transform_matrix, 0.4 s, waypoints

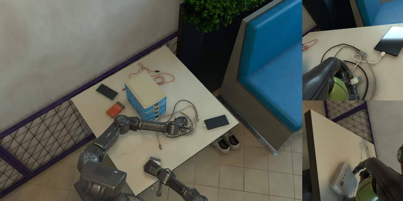R 344 100 19, 39 33 -86, -60 80 4, 40, tips 14 9 124, 15 83 125, 6 45 62, -10 43 56, -22 42 51. L 670 196 -4, 21 -22 -95, -74 -68 -1, 7, tips 18 -31 106, 18 -62 108, 6 -43 74, -10 -40 66, -22 -39 60. Base. Camera 36 -402 1812, 27 43 -86, 82 -57 -2
right matrix: -0.703 -0.597 0.387 0.344 -0.501 0.802 0.327 0.100 -0.505 0.036 -0.862 0.019; gripper: 0.040; thumb: 0.014 0.009 0.124; index: 0.015 0.083 0.125; middle: 0.006 0.045 0.062; ring: -0.010 0.043 0.056; little: -0.022 0.042 0.051
left matrix: 0.644 -0.737 0.208 0.670 -0.705 -0.676 -0.215 0.196 0.299 -0.008 -0.954 -0.004; gripper: 0.007; thumb: 0.018 -0.031 0.106; index: 0.018 -0.062 0.108; middle: 0.006 -0.043 0.074; ring: -0.010 -0.040 0.066; little: -0.022 -0.039 0.060
base: 0.000 0.000 0.000

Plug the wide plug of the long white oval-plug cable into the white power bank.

right matrix: -0.703 -0.600 0.383 0.342 -0.507 0.800 0.321 0.099 -0.499 0.031 -0.866 0.014; gripper: 0.025; thumb: 0.017 0.045 0.117; index: 0.019 0.047 0.117; middle: 0.006 0.045 0.063; little: -0.021 0.041 0.051
left matrix: 0.645 -0.736 0.206 0.670 -0.705 -0.677 -0.213 0.197 0.296 -0.008 -0.955 -0.006; gripper: 0.003; thumb: 0.018 -0.033 0.105; index: 0.019 -0.056 0.106; ring: -0.010 -0.041 0.065; little: -0.021 -0.039 0.060
